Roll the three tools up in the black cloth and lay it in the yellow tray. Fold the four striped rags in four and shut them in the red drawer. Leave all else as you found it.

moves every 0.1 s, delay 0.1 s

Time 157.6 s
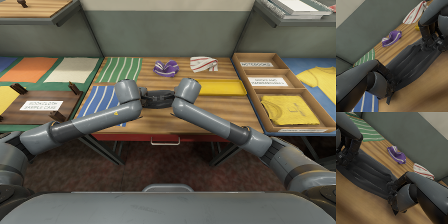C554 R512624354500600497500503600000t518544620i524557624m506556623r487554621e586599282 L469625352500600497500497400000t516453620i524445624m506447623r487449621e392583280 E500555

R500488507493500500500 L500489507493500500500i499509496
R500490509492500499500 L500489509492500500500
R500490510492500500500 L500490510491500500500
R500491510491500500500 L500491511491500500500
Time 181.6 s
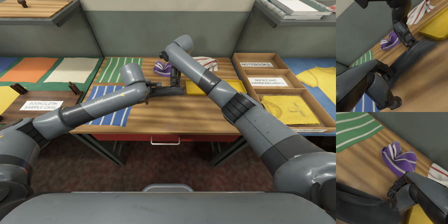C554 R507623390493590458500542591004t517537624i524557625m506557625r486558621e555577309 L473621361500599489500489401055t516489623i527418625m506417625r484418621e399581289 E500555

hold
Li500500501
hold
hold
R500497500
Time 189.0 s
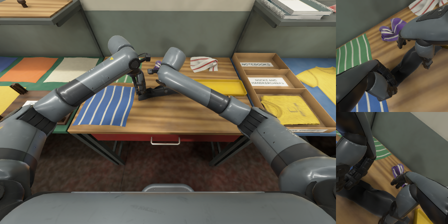C554 R495616380497600496483504598093t517492623i529601625m506602625r483601621e570586302 L467614365515588455506453412002t517462623i524444624m506443624r486443621e403576296 E500555

R500501500
R500503500
R500507500501499500500
R500510500
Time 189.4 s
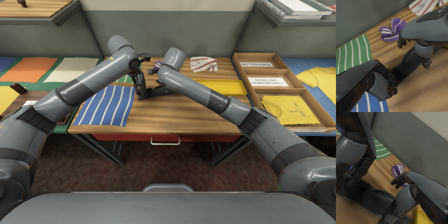C554 R495616380497600496483504598094t517491623i529602625m506602625r483601621e570586302 L467614365515588455506453412004t517463623i524443624m506443624r486443621e403576296 E500555

R501511500501500499500
R500511500502500499500
R499513500502499500500
R500513499502499500500
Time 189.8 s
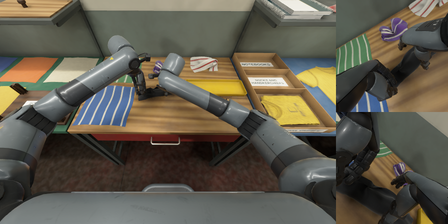C554 R495621380498600498482502598094t517492623i529602625m506602625r483601621e570588300 L467614365515588455506453412004t517463623i524443624m506443624r486443621e403576296 E500555

R500510499
R500504500
hold
hold
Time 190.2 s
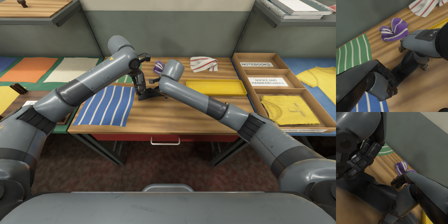C554 R495625380498600500481500598094t517492623i529602625m506602625r483601621e570590299 L467614365515588455506453412004t517463623i524443624m506443624r486443621e403576296 E500555

Rt500502501i500499501r500498500
Rt500506502i500497501m500499500
Rt500502500i500497500r500499500
Ri500501500m500500499
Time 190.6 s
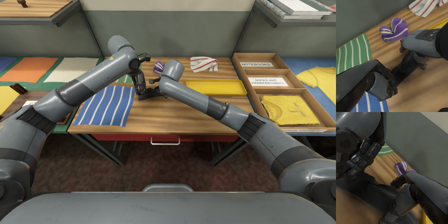C554 R495625380498600500481500598088t517495624i528598626m506602625r483600621e570590299 L467614365515588455506453412004t517463623i524443624m506443624r486443621e403576296 E500555

Rt500503501i500500499m500498500
Rt499500500i500504499m500499500
R500500499t500504500i500503499r500497500
Rt500499499m500498500r500499500
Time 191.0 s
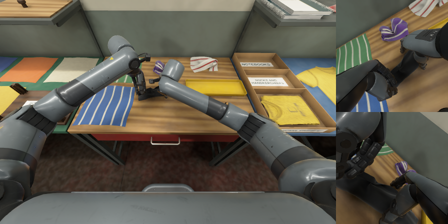C554 R495625380498600500481500598087t517496624i528597626m506600625r483600621e570590299 L467614365515588455506453412004t517463623i524443624m506443624r486443621e403576296 E500555

R501500499t500501499i500499499m500495500r500496500
R501500499t500501499i500498499m500495500r500496500
R501500498t500504500i500497499m500495500
Rt500504500i500496500m500496500r500496500
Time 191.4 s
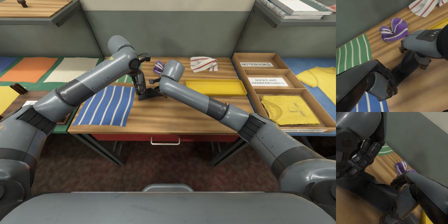C554 R495625380498600500481500598081t517498624i528597625m506596625r483595621e570590299 L467614365515588455506453412004t517463623i524443624m506443624r486443621e403576296 E500555

R500500499t500505500i500495500m500495500r500496500
R500500499i499495500m500496500r500496500
R500500498t500504500i500495500m500495500r500496500
Rt500503500i500495500r500496500
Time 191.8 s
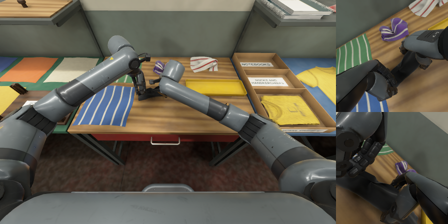C554 R495625379498600500481500598070t517504624i528591625m506590625r484590621e571590298 L467614365515588455506453412004t517463623i524443624m506443624r486443621e403576296 E500555

R500500499t500504500i500498500m500499500r500494500
R500500499t500508500i500496500m500498500r500495500
R500500498t500511500i500494500m500496500r500496500
Rt500510500i500494500m500495500r500496500
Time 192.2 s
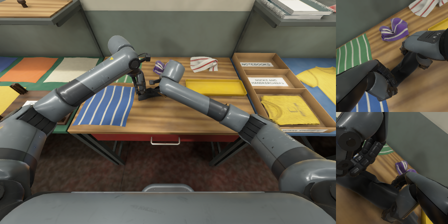C554 R495625378498600500481500598060t517510624i527586625m506587625r484584621e571590298 L467614365515588455506453412004t517463623i524443624m506443624r486443621e403576296 E500555

R501499499t500509499i500494500m500495500r500495500
R501499499t500508499i500494500m500494500r501494500
R500500499t500507499i499493500m500494500r501494500
R500501498t500507499i500494499m500494499r501494500
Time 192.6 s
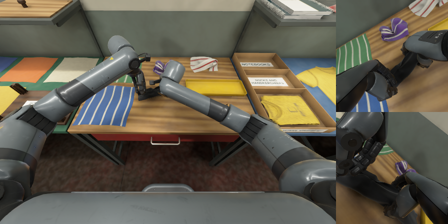C554 R495625378498600500481500598045t517519623i526579625m506581625r485578621e571591298 L467614365515588455506453412004t517463623i524443624m506443624r486443621e403576296 E500555

R500501498t501508499i500494499m500494499
Ri500494499r500497500
R500500499t501509499m500495500r500498499
Rr500497499
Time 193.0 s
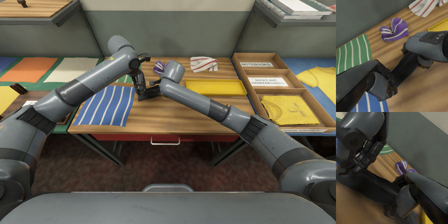C554 R495625377498600500481500598044t517518623i526578624m506578624r485575622e572591298 L467614365515588455506453412004t517463623i524443624m506443624r486443621e403576296 E500555

hold
Rt500511499i499493500m500495499r500498500
hold
hold
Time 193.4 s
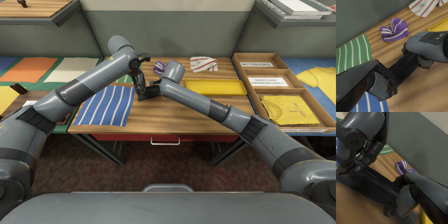C554 R495625377498600500481500598044t517517624i526577625m506577625r485574621e572591298 L467614365515588455506453412004t517463623i524443624m506443624r486443621e403576296 E500555

Rt501512498m500495499
hold
Ri499493499
Rm500495499
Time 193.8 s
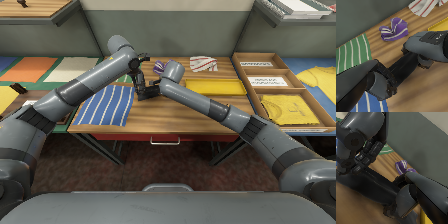C554 R495625377498600500481500598043t517517624i526577625m506577625r485574621e572591298 L467614365515588455506453412004t517463623i524443624m506443624r486443621e403576296 E500555

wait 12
Rt501518496i499490498m500493498r500497499
R500500499t502525494i499486497m500491498r500496499
Rt502525494
hold
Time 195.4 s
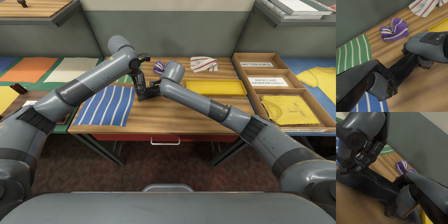C554 R495625377498600500481500598041t516518623i526576624m506576625r485572621e572591298 L467614365515588455506453412004t517463623i524443624m506443624r486443621e403576296 E500555

hold
R500500500t503525494i499486498
R500500499
Rm500491498
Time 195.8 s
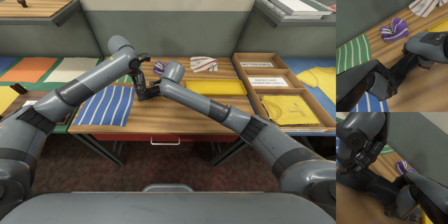C554 R495625377498600500481500598041t516518623i526576625m506576625r485572621e572591297 L467614365515588455506453412004t517463623i524443624m506443624r486443621e403576296 E500555

hold
hold
Rt503526494
hold
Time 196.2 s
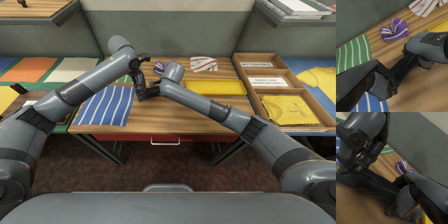C554 R495625377498600500481500598041t516518623i526576625m506576625r485572621e572591297 L467614365515588455506453412004t517463623i524443624m506443624r486443621e403576296 E500555

Ri499485497
hold
hold
hold
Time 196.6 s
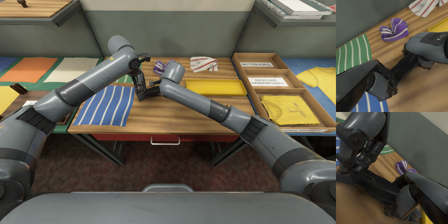C554 R495625377498600500481500598041t516518623i526576625m506576625r485572621e572591297 L467614365515588455506453412004t517463623i524443624m506443624r486443621e403576296 E500555

hold
Rm500491498
Rr500498500
hold
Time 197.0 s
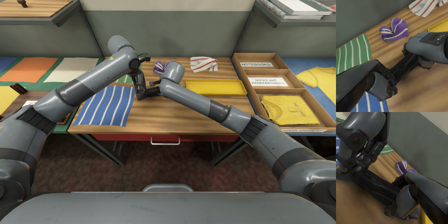C554 R495625377498600500481500598040t516519623i526576625m506575625r485571621e572591297 L467614365515588455506453412004t517463623i524443624m506443624r486443621e403576296 E500555

hold
Rr500497500
hold
hold
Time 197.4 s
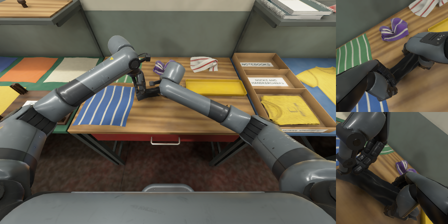C554 R495625377498600500481500598040t516519624i526576625m506575625r485571621e572591297 L467614365515588455506453412004t517463623i524443624m506443624r486443621e403576296 E500555

Rr500496499
hold
hold
hold
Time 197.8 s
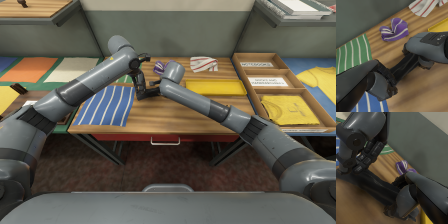C554 R495625377498600500481500598040t516519624i526576625m506575625r485570621e572591297 L467614365515588455506453412004t517463623i524443624m506443624r486443621e403576296 E500555

hold
hold
hold
hold
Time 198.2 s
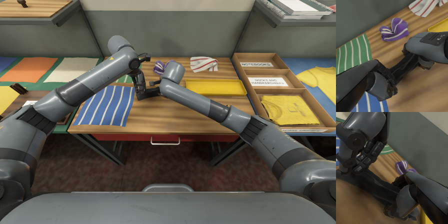C554 R495625377498600500481500598040t516518624i526576625m506575625r485570621e572591297 L467614365515588455506453412004t517463623i524443624m506443624r486443621e403576296 E500555

hold
hold
hold
hold
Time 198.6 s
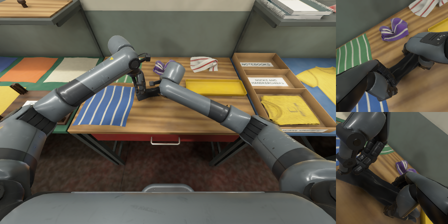C554 R495625377498600500481500598040t516518624i526576625m506575625r485570621e572591297 L467614365515588455506453412004t517463623i524443624m506443624r486443621e403576296 E500555

hold
hold
hold
hold
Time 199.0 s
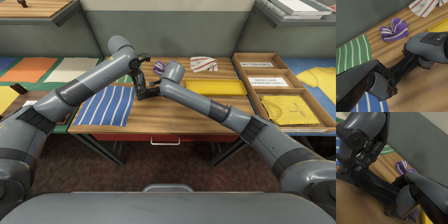C554 R495625377498600500481500598040t516518624i526576625m506575625r485570621e572591297 L467614365515588455506453412004t517463623i524443624m506443624r486443621e403576296 E500555

hold
hold
hold
hold
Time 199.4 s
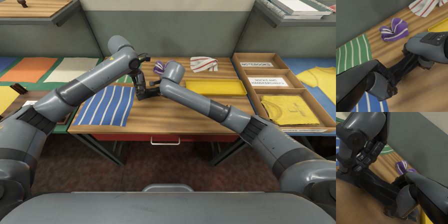C554 R495625377498600500481500598040t516518624i526576625m506575625r485570621e572591297 L467614365515588455506453412004t517463623i524443624m506443624r486443621e403576296 E500555

hold
hold
hold
hold
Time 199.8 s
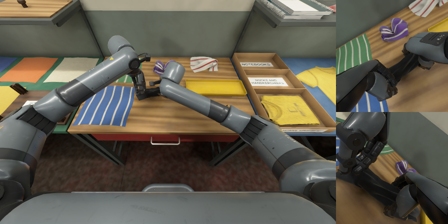C554 R495625377498600500481500598040t516518624i526576625m506575625r485570621e572591297 L467614365515588455506453412004t517463623i524443624m506443624r486443621e403576296 E500555

hold
hold
hold
hold
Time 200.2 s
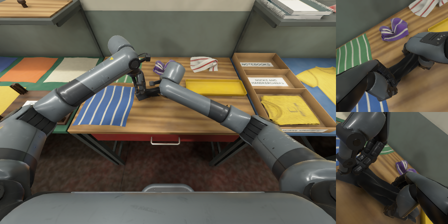C554 R495625377498600500481500598040t516518624i526576625m506575625r485570621e572591297 L467614365515588455506453412004t517463623i524443624m506443624r486443621e403576296 E500555

hold
hold
hold
hold
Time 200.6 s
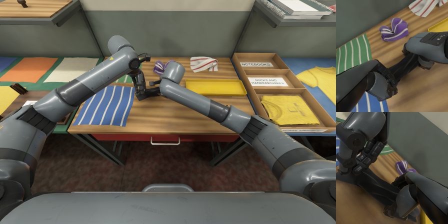C554 R495625377498600500481500598040t516518624i526576625m506575625r485570621e572591297 L467614365515588455506453412004t517463623i524443624m506443624r486443621e403576296 E500555

hold
hold
hold
hold
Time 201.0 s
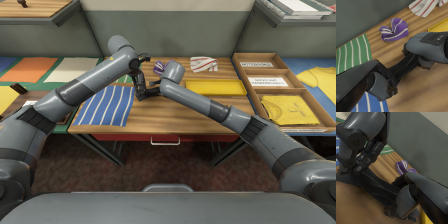C554 R495625377498600500481500598040t516518624i526576625m506575625r485570621e572591297 L467614365515588455506453412004t517463623i524443624m506443624r486443621e403576296 E500555

hold
hold
hold
hold
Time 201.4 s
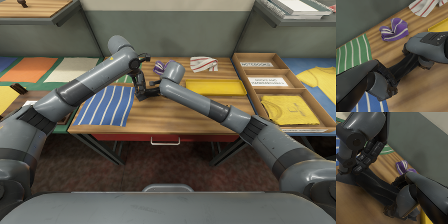C554 R495625377498600500481500598040t516518624i526576625m506575625r485570621e572591297 L467614365515588455506453412004t517463623i524443624m506443624r486443621e403576296 E500555

hold
hold
hold
hold
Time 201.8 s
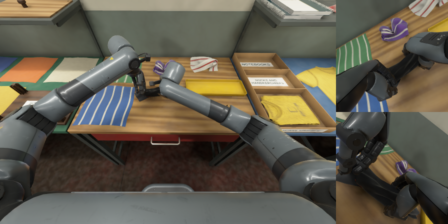C554 R495625377498600500481500598040t516518624i526576625m506575625r485570621e572591297 L467614365515588455506453412004t517463623i524443624m506443624r486443621e403576296 E500555

hold
hold
hold
hold
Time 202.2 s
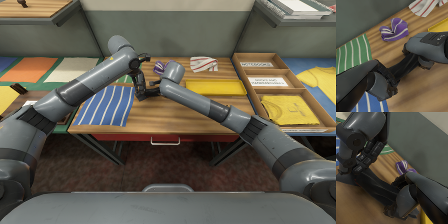C554 R495625377498600500481500598040t516518624i526576625m506575625r485570621e572591297 L467614365515588455506453412004t517463623i524443624m506443624r486443621e403576296 E500555

hold
hold
hold
hold
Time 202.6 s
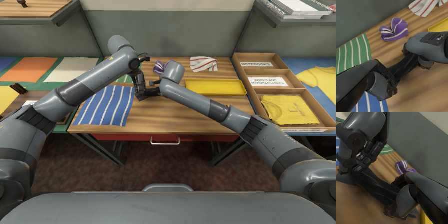C554 R495625377498600500481500598040t516518624i526576625m506575625r485570621e572591297 L467614365515588455506453412004t517463623i524443624m506443624r486443621e403576296 E500555

hold
hold
hold
hold
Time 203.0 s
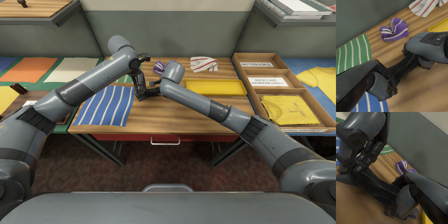C554 R495625377498600500481500598040t516518624i526576625m506575625r485570621e572591297 L467614365515588455506453412004t517463623i524443624m506443624r486443621e403576296 E500555

hold
hold
hold
hold
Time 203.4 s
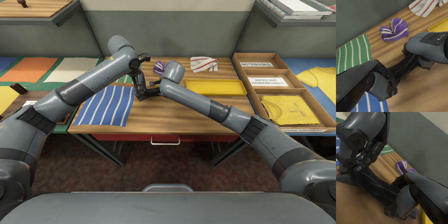C554 R495625377498600500481500598040t516518624i526576625m506575625r485570621e572591297 L467614365515588455506453412004t517463623i524443624m506443624r486443621e403576296 E500555

hold
hold
hold
hold
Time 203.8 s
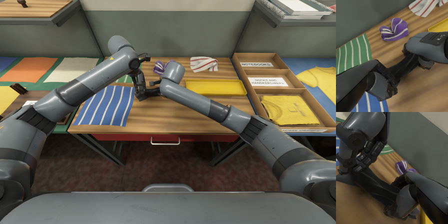C554 R495625377498600500481500598040t516518624i526576625m506575625r485570621e572591297 L467614365515588455506453412004t517463623i524443624m506443624r486443621e403576296 E500555

hold
hold
hold
hold
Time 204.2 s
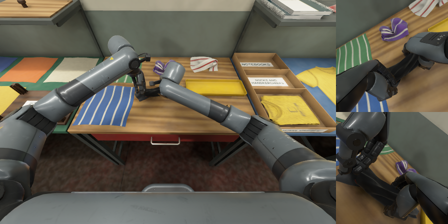C554 R495625377498600500481500598040t516518624i526576625m506575625r485570621e572591297 L467614365515588455506453412004t517463623i524443624m506443624r486443621e403576296 E500555

hold
hold
hold
hold
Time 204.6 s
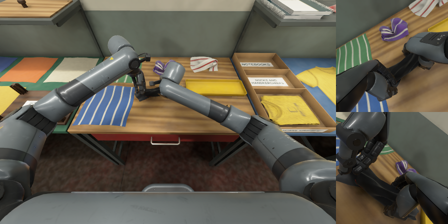C554 R495625377498600500481500598040t516518624i526576625m506575625r485570621e572591297 L467614365515588455506453412004t517463623i524443624m506443624r486443621e403576296 E500555

hold
hold
hold
hold
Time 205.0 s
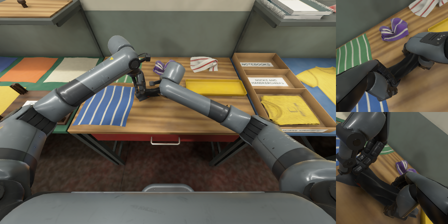C554 R495625377498600500481500598040t516518624i526576625m506575625r485570621e572591297 L467614365515588455506453412004t517463623i524443624m506443624r486443621e403576296 E500555

hold
hold
hold
hold
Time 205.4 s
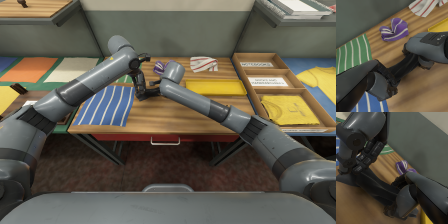C554 R495625377498600500481500598040t516518624i526576625m506575625r485570621e572591297 L467614365515588455506453412004t517463623i524443624m506443624r486443621e403576296 E500555

hold
hold
hold
Rt502525494i499486497m500491498
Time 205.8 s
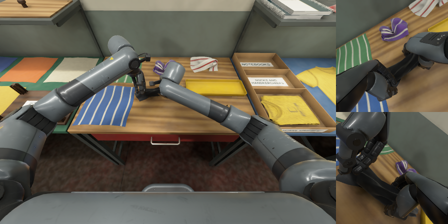C554 R495625377498600500481500598038t516520623i526575625m506574625r485569621e572591297 L467614365515588455506453412004t517463623i524443624m506443624r486443621e403576296 E500555

hold
hold
hold
hold
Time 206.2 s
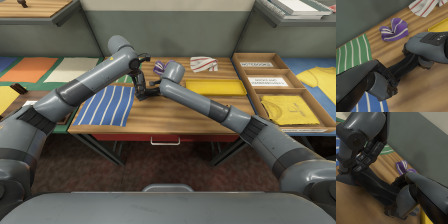C554 R495625377498600500481500598039t516519624i526575625m506574625r485569621e572591297 L467614365515588455506453412004t517463623i524443624m506443624r486443621e403576296 E500555

hold
hold
hold
hold
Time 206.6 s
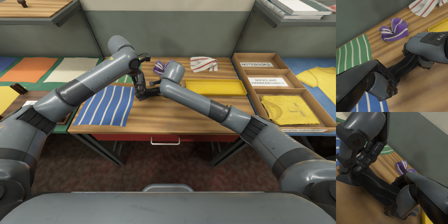C554 R495625377498600500481500598040t516519624i526575625m506574625r485569621e572591297 L467614365515588455506453412004t517463623i524443624m506443624r486443621e403576296 E500555

hold
hold
hold
hold
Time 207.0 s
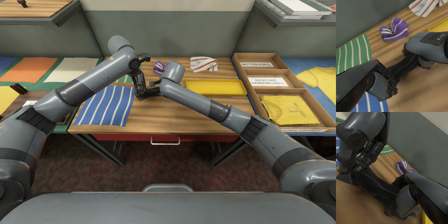C554 R495625377498600500481500598040t516519624i526575625m506575625r485569621e572591298 L467614365515588455506453412004t517463623i524443624m506443624r486443621e403576296 E500555

hold
hold
hold
hold
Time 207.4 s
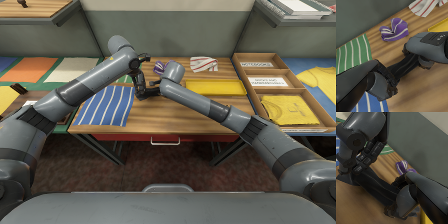C554 R495625377498600500481500598040t516519624i526575625m506574625r485569621e572591298 L467614365515588455506453412004t517463623i524443624m506443624r486443621e403576296 E500555

hold
hold
hold
hold
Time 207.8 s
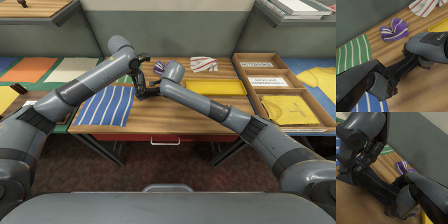C554 R495625377498600500481500598040t516519624i526575625m506574625r485569621e572591298 L467614365515588455506453412004t517463623i524443624m506443624r486443621e403576296 E500555

hold
hold
hold
hold
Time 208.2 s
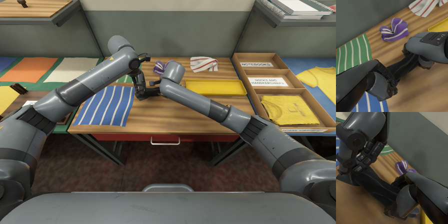C554 R495625377498600500481500598040t516519624i526575625m506574625r485569621e572591298 L467614365515588455506453412004t517463623i524443624m506443624r486443621e403576296 E500555

hold
hold
hold
hold
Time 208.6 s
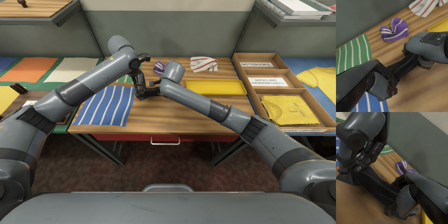C554 R495625377498600500481500598040t516519624i526575625m506574625r485569621e572591298 L467614365515588455506453412004t517463623i524443624m506443624r486443621e403576296 E500555

hold
hold
hold
hold
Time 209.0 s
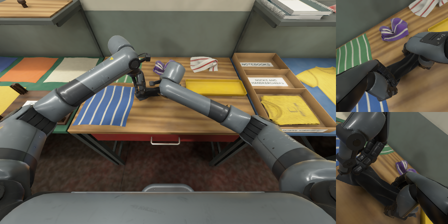C554 R495625377498600500481500598040t516519624i526575625m506574625r485569621e572591298 L467614365515588455506453412004t517463623i524443624m506443624r486443621e403576296 E500555

hold
hold
hold
hold
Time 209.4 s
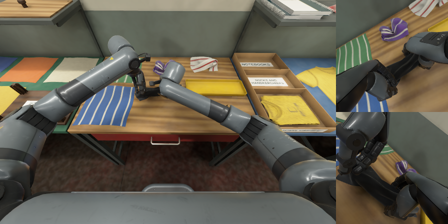C554 R495625377498600500481500598040t516519624i526575625m506574625r485569621e572591298 L467614365515588455506453412004t517463623i524443624m506443624r486443621e403576296 E500555

hold
hold
hold
hold
